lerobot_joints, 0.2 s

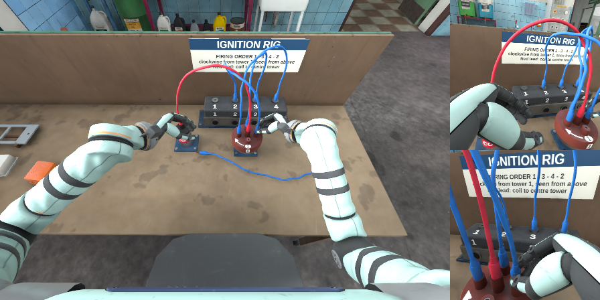R joints 17 14 -6 114 53 -80 69, 501 -116 118, 13 70 -70, 98 -18 0, 6, tips 14 30 104, 20 49 106, 3 48 105. L joints 23 46 -26 135 54 -71 106, 428 92 195, 10 -76 -64, -99 -13 0, 22, tips 13 -22 105, 18 -57 106, 3 -57 106. Torso joints 272. Base. Head 0 52. Camera 116 0 586, 54 0 -84, 0 -100 0
{"right_j1.pos": 16.8, "right_j2.pos": 13.9, "right_j3.pos": -6.5, "right_j4.pos": 113.9, "right_j5.pos": 53.3, "right_j6.pos": -79.6, "right_j7.pos": 68.6, "right_grip.pos": 7, "right_thumb_x.pos": 14.1, "right_thumb_y.pos": 29.9, "right_thumb_z.pos": 103.8, "right_index_x.pos": 20.0, "right_index_y.pos": 49.2, "right_index_z.pos": 106.3, "right_middle_x.pos": 3.4, "right_middle_y.pos": 47.5, "right_middle_z.pos": 104.6, "left_j1.pos": 23.4, "left_j2.pos": 46.4, "left_j3.pos": -25.7, "left_j4.pos": 134.7, "left_j5.pos": 54.3, "left_j6.pos": -70.8, "left_j7.pos": 106.2, "left_grip.pos": 28, "left_thumb_x.pos": 12.9, "left_thumb_y.pos": -21.8, "left_thumb_z.pos": 104.9, "left_index_x.pos": 17.7, "left_index_y.pos": -56.7, "left_index_z.pos": 105.7, "left_middle_x.pos": 3.4, "left_middle_y.pos": -56.9, "left_middle_z.pos": 105.5, "t1.pos": 272.1, "forward.pos": 0.0, "left.pos": 0.0, "turn_left.pos": 0.0, "pan.pos": 0.0, "tilt.pos": 51.7}

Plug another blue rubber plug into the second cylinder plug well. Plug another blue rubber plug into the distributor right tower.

{"right_j1.pos": 16.8, "right_j2.pos": 13.9, "right_j3.pos": -6.5, "right_j4.pos": 113.7, "right_j5.pos": 53.3, "right_j6.pos": -79.1, "right_j7.pos": 68.2, "right_grip.pos": 0, "right_thumb_x.pos": 15.1, "right_thumb_y.pos": 36.9, "right_thumb_z.pos": 101.8, "right_index_x.pos": 19.0, "right_index_y.pos": 43.2, "right_index_z.pos": 104.3, "right_middle_x.pos": 3.4, "right_middle_y.pos": 45.5, "right_middle_z.pos": 103.6, "left_j1.pos": 24.1, "left_j2.pos": 46.2, "left_j3.pos": -27.2, "left_j4.pos": 135.1, "left_j5.pos": 53.1, "left_j6.pos": -73.7, "left_j7.pos": 106.8, "left_grip.pos": 32, "left_thumb_x.pos": 12.9, "left_thumb_y.pos": -19.8, "left_thumb_z.pos": 104.9, "left_index_x.pos": 17.7, "left_index_y.pos": -58.7, "left_index_z.pos": 105.7, "left_middle_x.pos": 3.4, "left_middle_y.pos": -58.9, "left_middle_z.pos": 105.5, "t1.pos": 272.2, "forward.pos": 0.1, "left.pos": 0.0, "turn_left.pos": 0.0, "pan.pos": -0.1, "tilt.pos": 51.6}
